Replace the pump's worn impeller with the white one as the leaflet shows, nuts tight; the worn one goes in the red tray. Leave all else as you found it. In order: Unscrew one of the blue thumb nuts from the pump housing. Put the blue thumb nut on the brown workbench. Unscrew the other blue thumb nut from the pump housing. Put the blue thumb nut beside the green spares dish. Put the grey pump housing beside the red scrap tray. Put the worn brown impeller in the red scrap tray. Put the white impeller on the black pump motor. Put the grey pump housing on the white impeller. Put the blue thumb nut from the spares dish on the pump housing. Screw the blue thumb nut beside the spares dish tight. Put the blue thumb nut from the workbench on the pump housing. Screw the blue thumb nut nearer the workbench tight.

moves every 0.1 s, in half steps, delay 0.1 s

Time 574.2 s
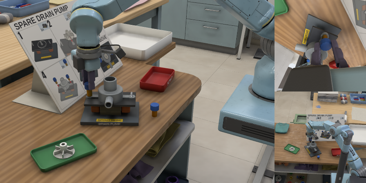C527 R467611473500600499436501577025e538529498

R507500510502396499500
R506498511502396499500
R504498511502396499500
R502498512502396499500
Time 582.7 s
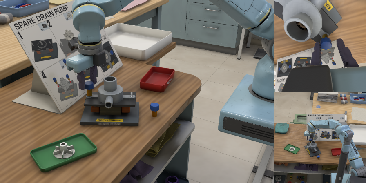C527 R467610478500600500440500420037e535531513

R512504492500596500500
R507502489500602500500
R504500486500604500500
R501500485500606500500
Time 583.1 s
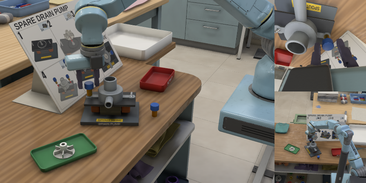C527 R469611476501600500403501475037e537529508

R497500484501608502500
R493500485501606502500
R491500486500606500500
R488502489500608500500
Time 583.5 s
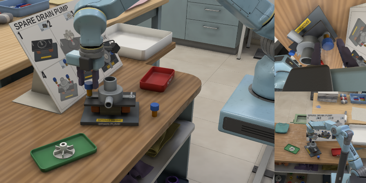C527 R469611473500600500410500544037e539528500

R487502492501608502500
R486500494501608502500
R485498499498608501500
R484500501498608501500
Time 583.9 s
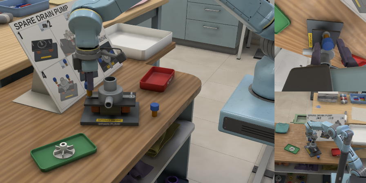C527 R466611471500600500482500598037e539530493

R485500505500608500500
R487502504500606500500
R488500510501608502500
R489500512501606502500
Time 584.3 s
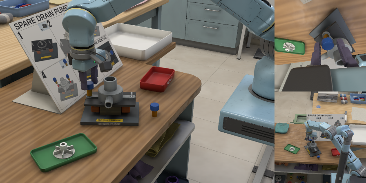C527 R463611471500600499560501580037e538533487

R492500515500606500500
R497500516498608501500
R500500515499608503500
R503500516501608502500
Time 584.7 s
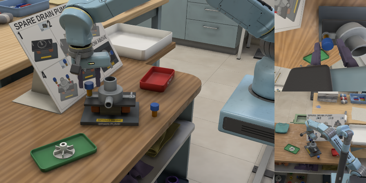C527 R461611474500600500598500521037e539535482

R505502515500608500500
R508500512500606500500
R509498510501592502500
R509500503501570502463
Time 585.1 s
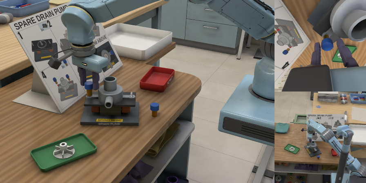C527 R462611477500600500575500434037e540536476

R508500499501542502500
R504500499500516500500
hold
hold
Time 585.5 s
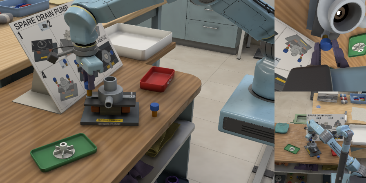C527 R464611478500600501548501412026e542537473

hold
hold
R497500499500472500500
R494500495499430498500
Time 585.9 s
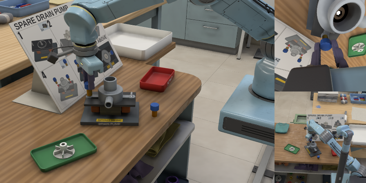C527 R464611477500600501548501412025e542537473

R493500492499404498500
R494500489499398498500
R496500489499398498500
R498500488501396497500
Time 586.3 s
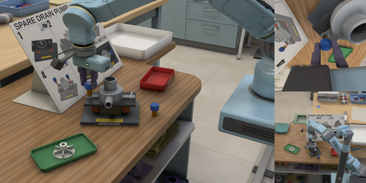C527 R462611476499600500591501459025e540535478

R502500487501396497500
R505500488501396496500
R505500490501398496500
R507500489501396497500
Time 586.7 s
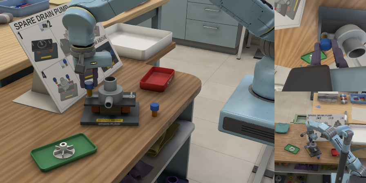C527 R462611474499600500593501536025e539533484

R510500491501398497500
R510500493501396497500
R511500496503398497500
R512500498503398497500e499494517
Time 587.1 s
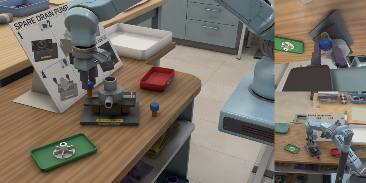C527 R464611472499600499539502592025e539531490

R513500500503396497500
R513500502501396497500
R512500505502398499500
R511500507502396499500
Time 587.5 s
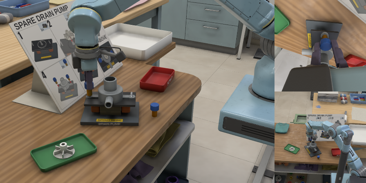C527 R466611472500600499463501593025e539529496

R509500508502396499500
R507500510502396499500
R506498511502398499500
R504498511502398499500
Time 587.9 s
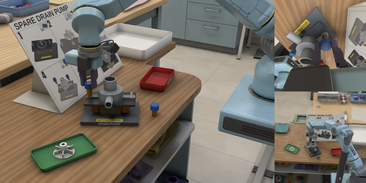C527 R468611474500600499408501538025e538529503

R501496510502398499500
R499496511502396499500
R497496509502396499500
R495494510500398500500
